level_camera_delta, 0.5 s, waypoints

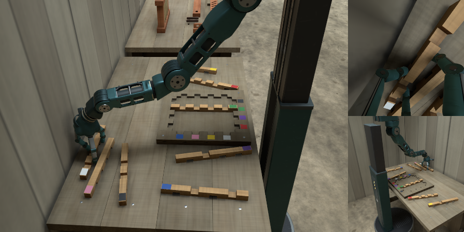R -360 882 994, -9 100 0, 99 9 -8, 74, tips 0 -3 148, 58 33 154, -58 33 154. Base. Camera 890, -2 60 80, 100 4 0

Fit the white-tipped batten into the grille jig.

R500488500500500500484t500508496i495496501m505496501 B500500500
